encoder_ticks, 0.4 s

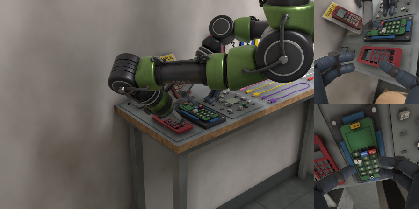R joints -36 1 85 32 -59 128, 405 78 39, -2 2 -100, -20 -98 -1, 40, tips 0 -29 129, 12 29 130, -12 28 130. L joints 33 -11 94 32 -110 -45, 397 222 83, 55 -66 -52, -80 -24 -55, 40, tips 0 29 130, 12 -28 131, -12 -28 131. Torso joints 775. Base. Camera -349 811 534, 72 -54 -42, -61 -79 -3
1643,2064,3018,2413,1373,3499,40,0,-29,129,12,29,130,-12,28,130,2427,1921,3118,2412,793,1532,40,0,29,130,12,-28,131,-12,-28,131,775,0,0,2048

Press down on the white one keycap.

1644,2055,3033,2396,1368,3502,40,0,-29,129,12,28,130,-12,28,130,2427,1921,3118,2412,793,1532,40,0,30,130,12,-28,131,-12,-28,131,775,0,0,2048
